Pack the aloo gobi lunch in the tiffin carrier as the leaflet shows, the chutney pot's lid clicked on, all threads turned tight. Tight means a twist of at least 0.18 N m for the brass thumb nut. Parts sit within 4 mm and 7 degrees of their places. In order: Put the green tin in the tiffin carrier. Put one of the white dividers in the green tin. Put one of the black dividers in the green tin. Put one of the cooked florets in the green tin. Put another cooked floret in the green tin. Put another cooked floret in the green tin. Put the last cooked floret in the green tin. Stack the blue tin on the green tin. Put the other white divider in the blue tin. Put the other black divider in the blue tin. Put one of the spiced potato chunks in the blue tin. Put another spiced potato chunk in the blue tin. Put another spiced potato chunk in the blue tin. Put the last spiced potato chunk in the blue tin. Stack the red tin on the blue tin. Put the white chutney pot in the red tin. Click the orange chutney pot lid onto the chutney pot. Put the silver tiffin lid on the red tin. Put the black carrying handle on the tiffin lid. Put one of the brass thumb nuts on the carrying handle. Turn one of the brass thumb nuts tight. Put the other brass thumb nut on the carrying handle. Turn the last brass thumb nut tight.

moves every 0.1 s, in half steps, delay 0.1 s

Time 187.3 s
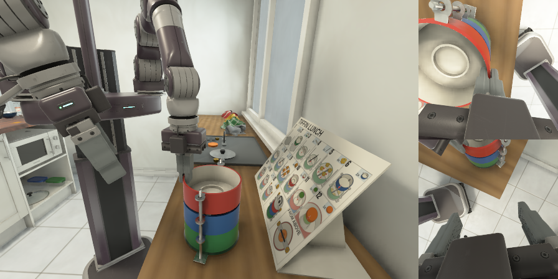C518 R457536323530593520554501416094e401442354 L486561354501600500403501523004e464451396

L498506501
hold
hold
L499498503500500500512
hold
hold
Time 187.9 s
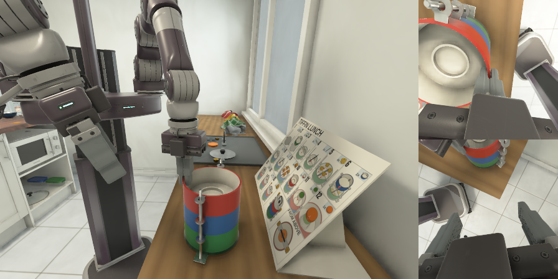C518 R457536323530593520554501416094e401442354 L486562355500600500403500523004e465452395

hold
L498494501
L498470501
L499442506
L498418518500498500500
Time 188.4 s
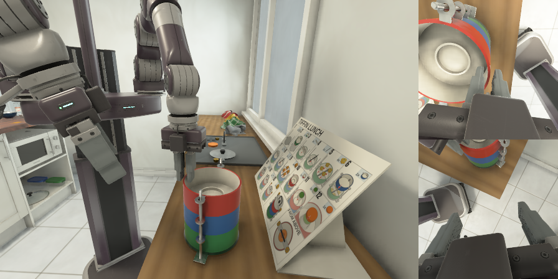C518 R457536323530593520554501416094e401442354 L486558355501600500403501523016e464450396

L499412530500496500500
L499442523
L500478510
Re502500499 L502496506503500501540e499506506
Re502498499 L501488540501496502540e497488528
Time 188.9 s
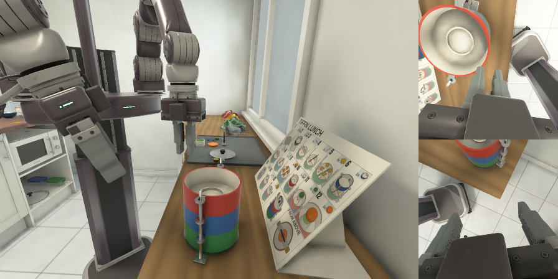C518 R457536323530593520554501416094e401442354 L486544359501600500402501521016e461438404

L500476582500490500540
L498482608500488500540
L497498613500488500540
L499512612500488500540
L499520609503488501517
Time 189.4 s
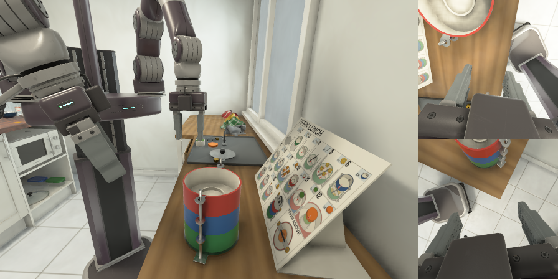C518 R457536324530593520554501416094e402442354 L486542382501600499401501512062e460430417

L500524607503488501500
L498526608502488499500
L496528612502488499500
L495528610503488501500
L496528612503488501500
